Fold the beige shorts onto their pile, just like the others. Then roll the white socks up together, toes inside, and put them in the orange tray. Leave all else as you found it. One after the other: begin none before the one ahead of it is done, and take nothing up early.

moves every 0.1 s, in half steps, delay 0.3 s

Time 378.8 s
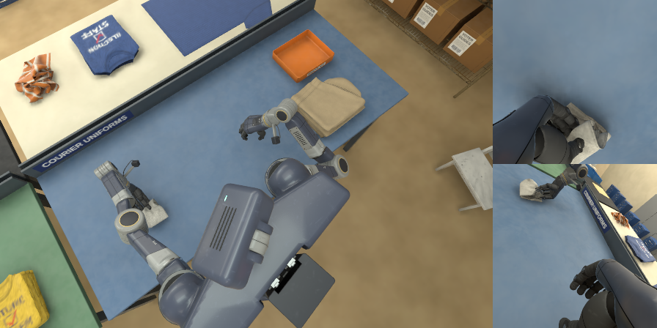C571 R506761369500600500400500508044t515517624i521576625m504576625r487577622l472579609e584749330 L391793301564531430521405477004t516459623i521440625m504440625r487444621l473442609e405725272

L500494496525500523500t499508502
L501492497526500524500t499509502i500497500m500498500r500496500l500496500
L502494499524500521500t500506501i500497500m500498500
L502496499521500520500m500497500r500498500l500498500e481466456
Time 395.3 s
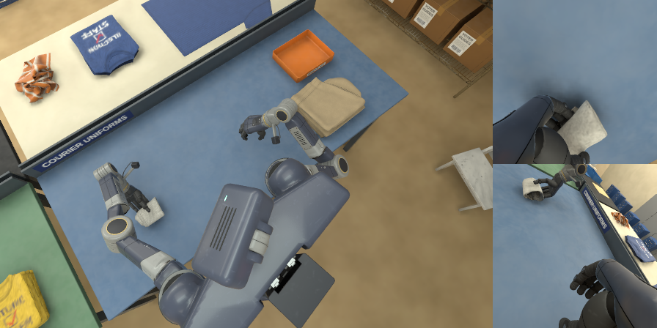C571 R506761369500600500400500508044t515517624i521576625m504576625r487577622l472579609e584749330 L392791299563534430523406475042t515481624i521424625m504424625r487426622l472423610e399719265

L493496504520500518500
L493498504521500520500
L494498506522498522500e483464463
L494498506522498522500t500501500i500499500m500499500r500499500l500499500
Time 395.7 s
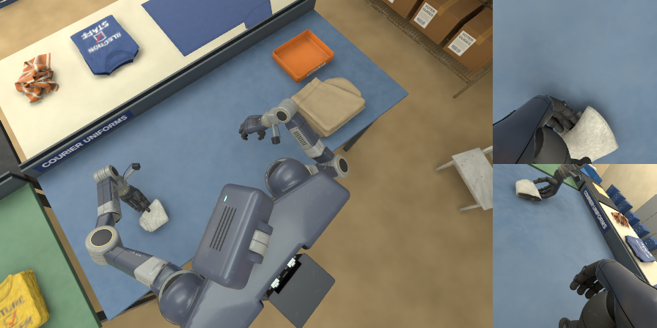C571 R506761369500600500400500508044t515517624i521576625m504576625r487577622l472579609e584749330 L390791300558550436534414463052t515487624i521419625m504419625r487419622l473417609e392712256

L493498504524500521500
L493500504524500521500l500499500
L495498503522500522500t500501500r500499500
L497498502522500522500
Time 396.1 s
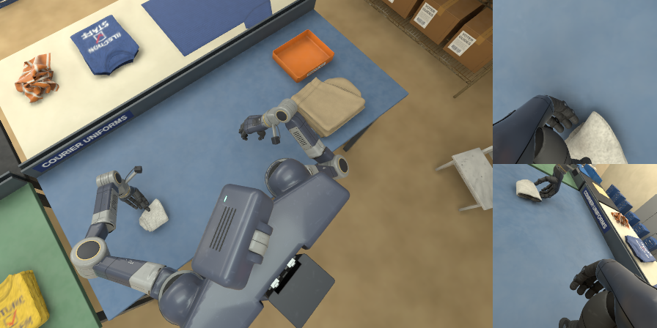C571 R506761369500600500400500508044t515517624i521576625m504576625r487577622l472579609e584749330 L389792302549569446548427450053t515487624i521419625m504419625r487419622l473417609e389704248

L498498501521500520500e497470476
L497498499521500520500
L499498498522500522500
L501498497520500518500
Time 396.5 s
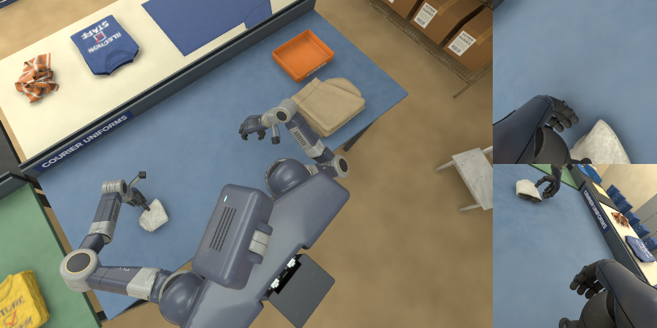C571 R505761369500600500400500508044t515517624i521576625m504576625r487577622l472579609e584749330 L387793304534585461559448438055t515488624i521418625m504418625r487418622l473416609e386696238

L503498498512500509500
hold
hold
hold
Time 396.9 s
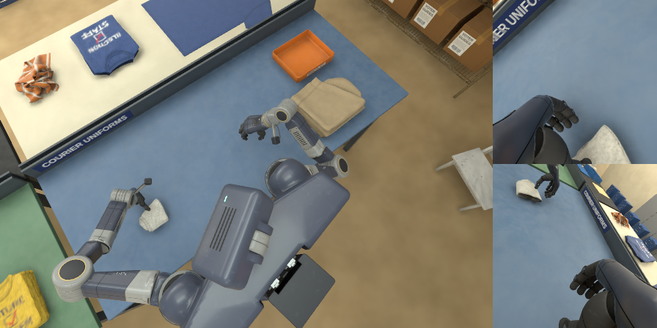C571 R506761369500600500400500508044t515517624i521576625m504576625r487577622l472579609e584749330 L386793304523593473564464432055t515488624i521418625m504418625r487418622l473416609e386692234

hold
hold
L500500500
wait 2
L503478494508500509500t500499500m500501500r500501500
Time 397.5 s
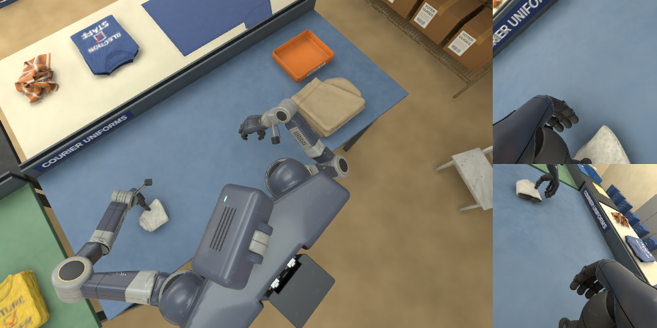C571 R506761369500600500400500508044t515517624i521576625m504576625r487577622l472579609e583749330 L386793304524593473564464432055t515488624i521418625m504418625r487418622l473416609e386692234

L506460490515500517500
L512458486519500521500
L517464481523500524500e501482455
L523470475525500523500e498502445
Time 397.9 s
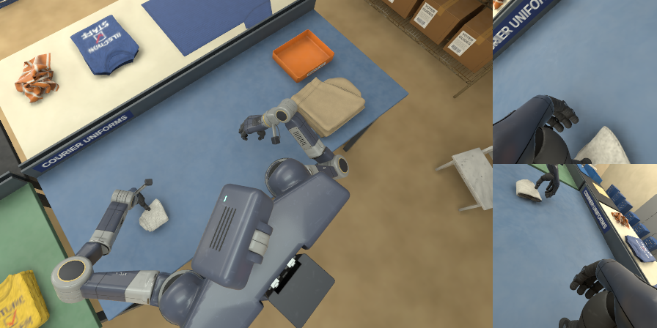C571 R505761369500600500400500508044t515517624i521576625m504576625r487577622l472579609e583749330 L386790304519595477566470431054t515488624i521418625m504419625r487418622l473416609e387688231

L526478473521500520500t500501500m500499500r500499500l500499500
L528488472515500514500
L528494469513500511500t500502500i500498500m500498500r500498500l500499500
L529498467511500510500m500498500l500499500e498528462
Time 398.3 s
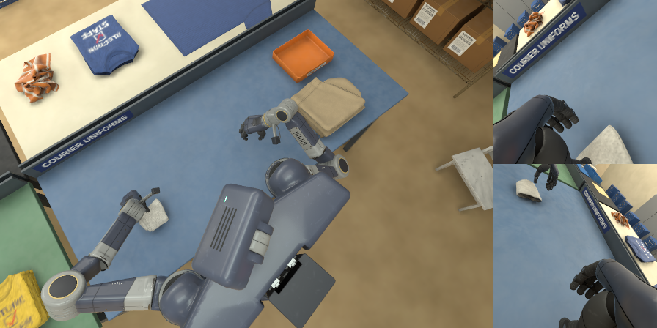C571 R506761369500600500400500508044t515517624i521576625m504576625r487577622l472579609e583749330 L389783301503600493569493428053t515487624i521418625m504419625r487418622l473416609e387686221

L533502465512500512500t500503500i500497500m500497500r500497500l500498500e499532466
L536506463515500514500l500498500e499546463
L534506464516500516500
L522504478511500510500
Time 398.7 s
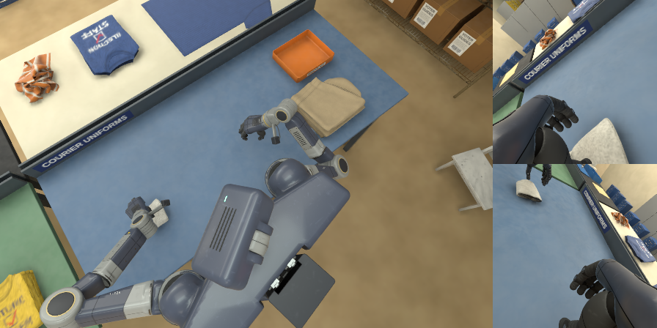C571 R505761369500600500400500508044t515517624i521576625m504576625r487577622l472579609e583749330 L395781295494600503569507428057t515489624i521417625m504417625r487417622l473414609e387692212

L508500493
hold
L500500500
Lt500495500i500504500m500504500r500504500l500504500
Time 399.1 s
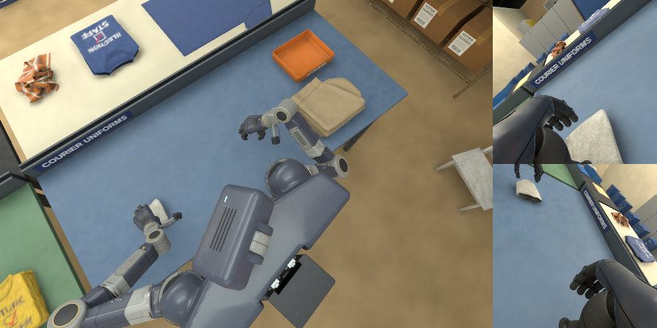C571 R506761369500600500400500508044t515517624i521576625m504576625r487577622l472579609e583749330 L401782289485598513568519429060t515491624i521415625m504415625r487415622l472412609e387700207

L505504493501502502500i500505500m500505500r500505500l500505500
L506510487505502504500t500499500i500501500m500501500r500505500l500505500
L510516485505502504500t501495500i500502500m500501500l500502500
L511518487505502504500t500499500m500502500
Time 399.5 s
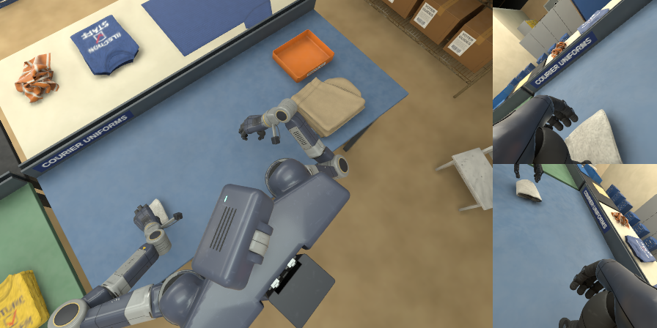C571 R505761369500600500400500508044t515517624i521576625m504576625r487577622l472579609e583749330 L401783289485598512567519429057t515489624i521417625m504417625r487416622l473415609e387701206

L507520489t501495500i500503500m500502500
L507522491503502501500t500501500i500501500
L504526495t500501500
L501528497501500502500e500522507
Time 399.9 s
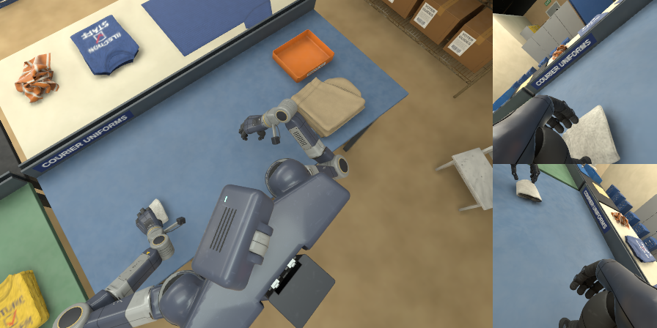C571 R505761369500600500400500508044t515517624i521576625m504576625r487577622l472579609e583749330 L402786287482597516566524428050t515485624i521420625m504420625r487420622l473418609e388707203

L501526497
L502526499
L500524500
L501524497
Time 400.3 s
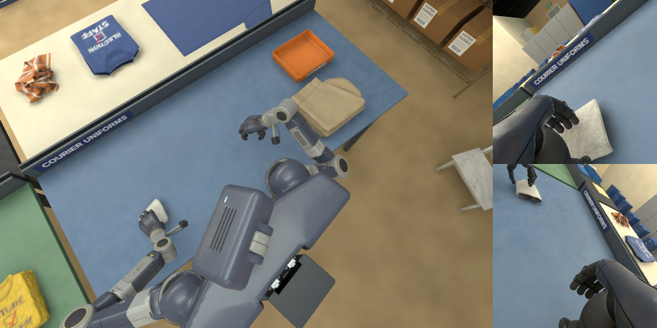C571 R505761369500600500400500508044t515517624i521576625m504576625r487577622l472579609e583749330 L403792286482597517565525428050t515486624i521421625m504420625r487420622l473418609e388712203

L501520497
L502516499
Lm500501500
hold
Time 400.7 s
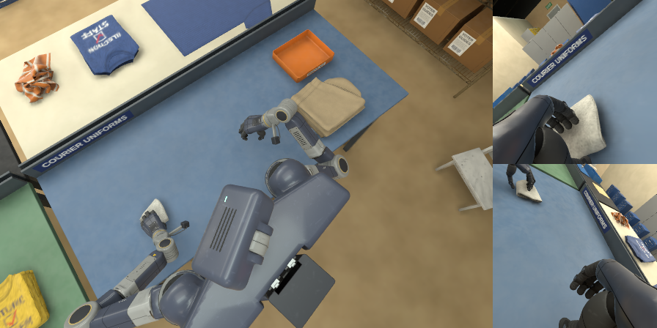C571 R505761369500600500400500508044t515517624i521576625m504576625r487577622l472579609e583749330 L403797286481597517565525428050t515486624i521421625m504420625r487420622l473418609e388716203

Li501500500
L501504497
hold
hold
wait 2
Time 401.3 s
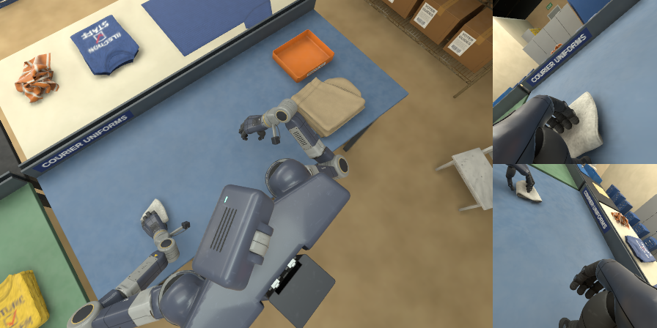C571 R506761369500600500400500508044t515517624i521576625m504576625r487577622l472579609e583749330 L403799286481597517565526428050t515486624i521421625m504420625r487420622l473418609e389717203

hold
L502504499503500501500t500498500i500501500r500505500l500505500
L500504500504500502500t500492500i500504500m500502500r500506500l500506500
L500506500505500504500t500499500i500501500m500500501
L498506501505500504500t500493499i500504500m500502500r500504500l500503500
L498504501505500504500t501487498i500509499m500505500r500504500l500503500e503510501
L497506502505500504500t502478495i499513498m500507499e503510501
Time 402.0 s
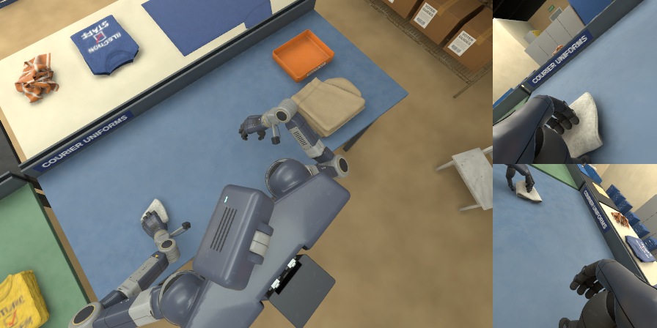C571 R506761369500600500400500508044t515517624i521576625m504576625r487577622l472579609e583749330 L402799286479596520564528429045t515482624i521422625m504422625r487424622l473423609e389720202

L498506501506500503500t502480495i499512498m500507499r500504500l500503500e504512500
L499504498507500505500t501485496i500511498m500507499r500505500l500504500e506514494
L499504498506500506500i500509498m500507499r500506500l500505500
L497504499506500506500t500493498i500509498m500507499r500506500l500505500
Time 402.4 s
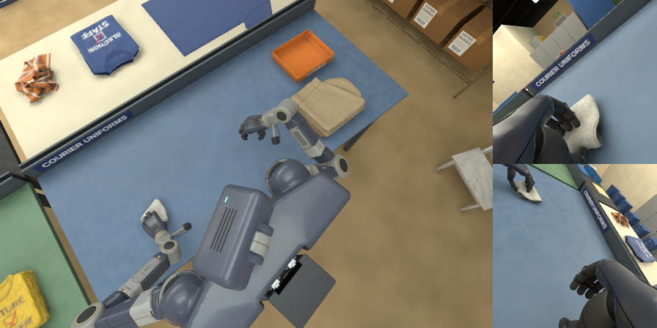C571 R505761369500600500400500508044t515517624i521576625m504576625r487577622l472579609e583749330 L402799287476594524563534430022t516467621i521431624m504427624r487428622l472426609e390722201

L498506501509500507500i500509498l500504500
L500506500510498508500t501493498m500506500r500504500l500504500
L499504498510498508500t501492498i500508499e516530484
L497504499510500508500i499508498m500505499r500503499l500502500e526536469
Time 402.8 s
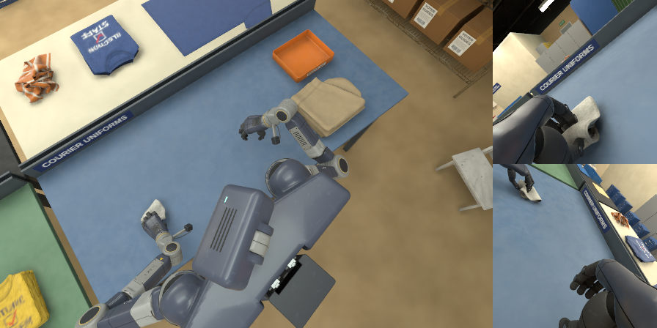C571 R506761369500600500400500508044t515517624i521576625m504576625r487577622l472579609e583749330 L401799288471591529561541432011t516460620i521435624m504432624r487433622l472432609e392725200

L498506501510500508500t501491497i499510498m500506499r500504499l500502500e542550452
L498504501510500508500t501490496r500504499l500503500e553554448
L496500500
L495498503i500511497m500506499r501503500
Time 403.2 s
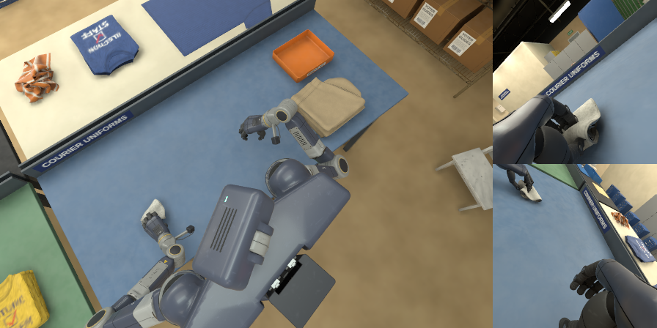C571 R506761369500600500400500508044t515517624i521576625m504576625r487577622l472579609e583749330 L400799289465587536558550436009t516459621i521436625m504434624r487436622l472435609e397733194

Lt501489496m500506498l500501500
Lr500503500l500501500
Lt501488496i500511496m501506498r500503500l500502500
L501500497
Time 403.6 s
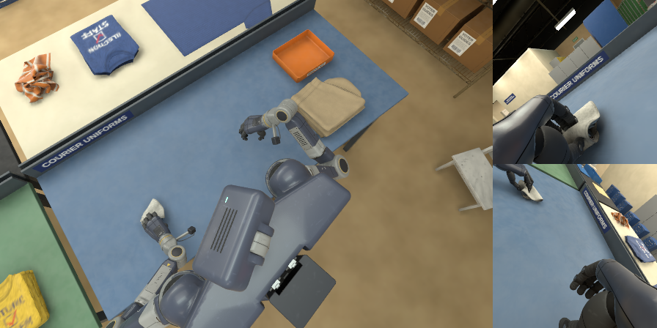C571 R506761369500600500400500508044t515517624i521576625m504576625r487577622l472579609e583749330 L400799289462584538557554438008t517459621i520437625m504436625r487438622l472438609e401737190

Li500512496
Lt500487495
Lr500502499
hold
Ll500501500
hold
Lm500506498r500502500
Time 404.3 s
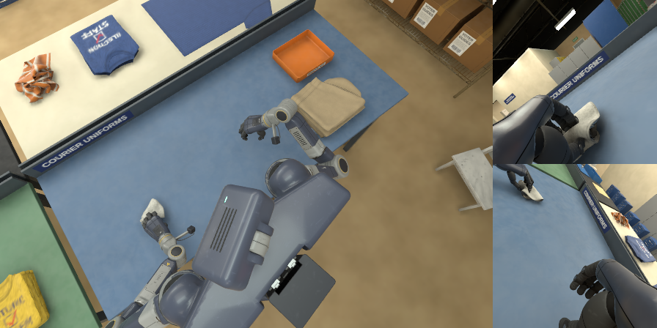C571 R506761369500600500400500508044t515517624i521576625m504576625r487577622l472579609e583749330 L400799289462584538557554438007t517460622i522438625m505438625r487441622l472441609e401737190

hold
Lt500486495
hold
hold
Li499512496r500503499
Li499513496
Lm500506498l500501500
Lt500486494
hold
Lt500485494m500506498
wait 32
L499488498501500502500
L501474497505502504500
L502464499509502507500m500506498
L503458501510502508500
L504456502510504508500r501502500
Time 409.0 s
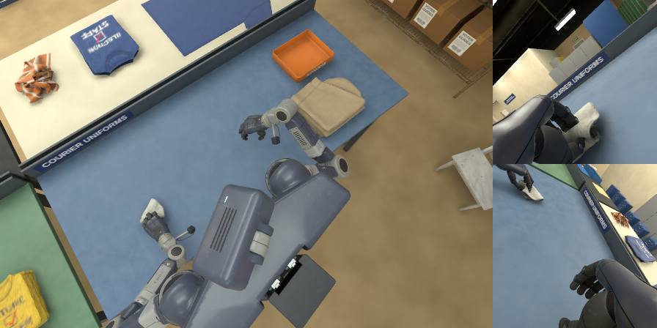C571 R505761369500600500400500508044t515517624i521576625m504576625r487577622l472579609e583749330 L400797289462584539557554438006t517460622i521438625m504438625r487442622l472442609e401736190

L504454507510504508500i499513496
L510452513510504508500
L516452519510504508500m501506497l500501500
L521452527510506508500t501485494i499514495
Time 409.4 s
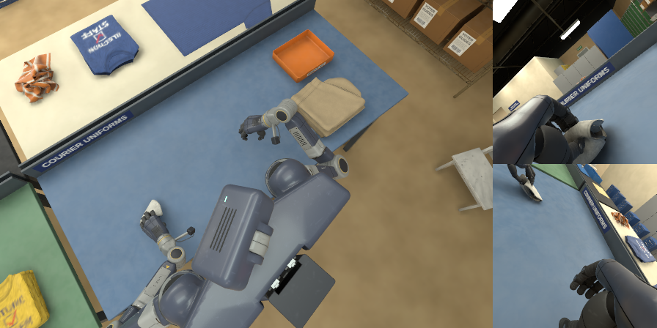C571 R505761369500600500400500508044t515517624i521576625m504576625r487577622l472579609e583749330 L400789290458579545552561440006t517460622i521438625m503439625r487443622l472442609e401734187

L524452532509508507500
L525452534507506505500m500506498
L524452532505506504500
L523454531502506503500
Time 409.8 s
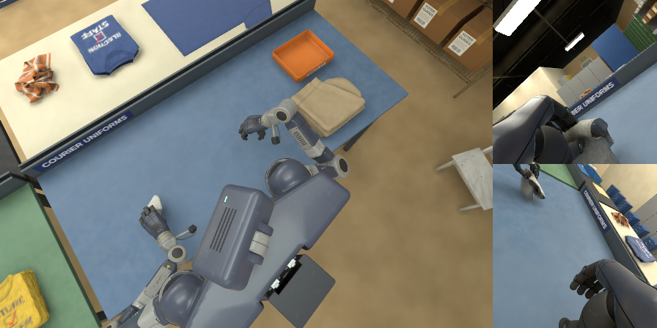C571 R505761369500600500400500508044t515517624i521576625m504576625r487577622l472579609e583749330 L403778295456573552546568443006t517460622i521438626m504439625r488444622l472443609e401734188

L520456530501504502500t500484494
L520458530503504501500m501506497r500501499e487508533
L519460528503504501500e485504537
L517462525500504500500m501507497r500502500l501501500e490506534
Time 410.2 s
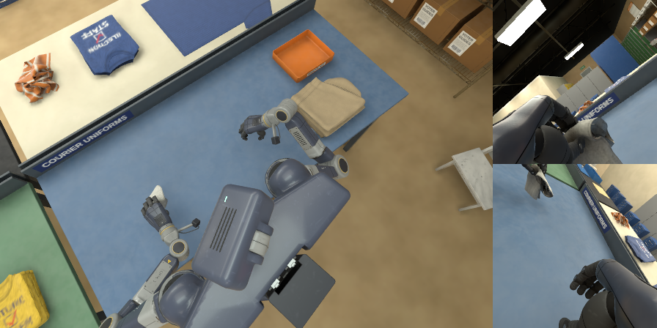C571 R505761369500600500400500508044t515517624i521576625m504576625r487577622l472579609e583749330 L408768302456570556541571443006t517460622i520438626m504439625r488444622l472443609e399737193

L516466523e490508531
L514472520501502502500i500515495e494508529
L512476516503502501500
L508486509
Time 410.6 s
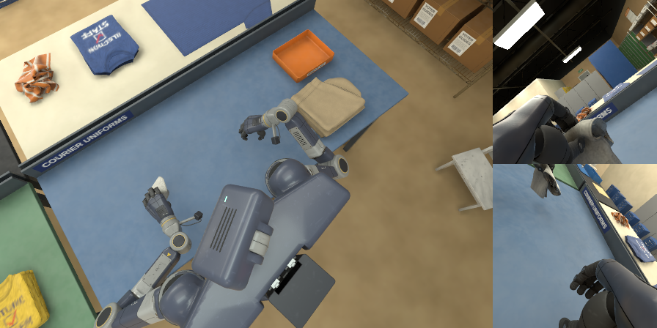C571 R505761369500600500400500508044t515517624i521576625m504576625r487577622l472579609e583749330 L412758310458570557540571442005t517459623i520438626m504439625r488444622l472443609e396739203

hold
Lt500483493
hold
hold
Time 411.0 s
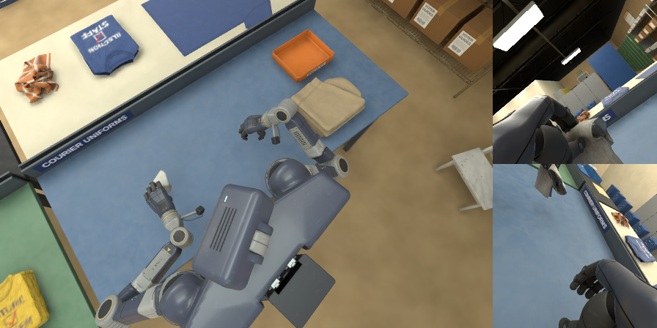C571 R506761369500600500400500508044t515517624i521576625m504576625r487577622l472579609e583749330 L414755313459570558539572442005t517460623i521438626m504440625r488445622l473444609e396740206

hold
hold
L501498497
hold
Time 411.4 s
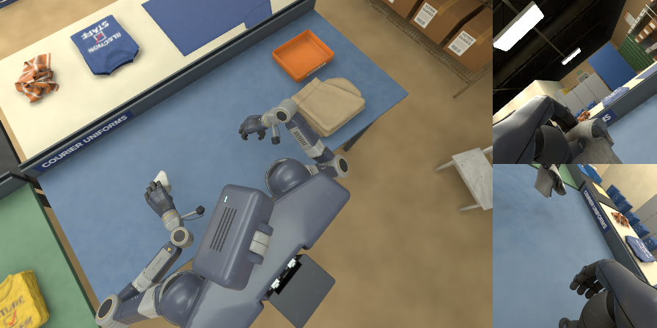C571 R506761369500600500400500508044t515517624i521576625m504576625r487577622l472579609e583749330 L414755313458570559539572442005t517460623i521438626m504440625r488445622l473444609e396740206

hold
hold
hold
hold
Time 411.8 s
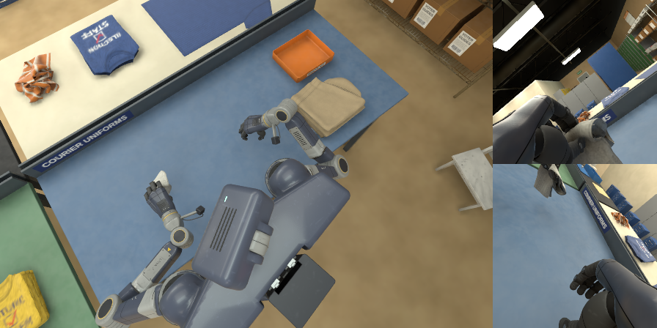C571 R506761369500600500400500508044t515517624i521576625m504576625r487577622l472579609e583749330 L414755313458570559539572442005t517460623i521438626m504440625r488445622l473444609e396740206

hold
hold
hold
hold
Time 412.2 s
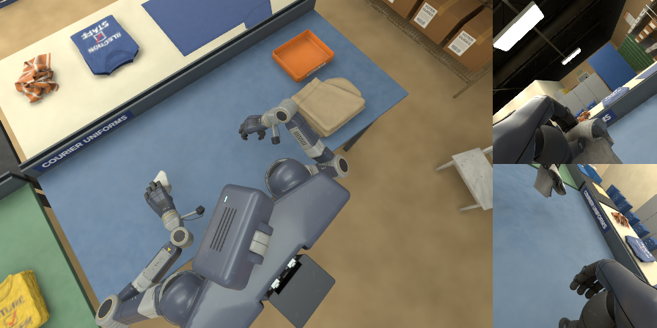C571 R506761369500600500400500508044t515517624i521576625m504576625r487577622l472579609e583749330 L414755313458570559539572442005t517460623i521438626m504440625r488445622l473444609e396740206

hold
hold
B500498499
B500493498
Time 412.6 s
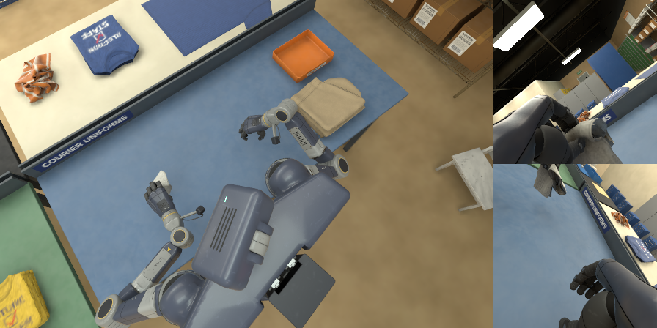C571 R506761369500600500400500508044t515517624i521576625m504576625r487577622l472579609e583749330 L414755313458570559539572442005t517460623i521438626m504440625r488445622l473444609e396740206

B499486496
L504498502498500501500 B498480494
L506498503 B498474492
B498468490
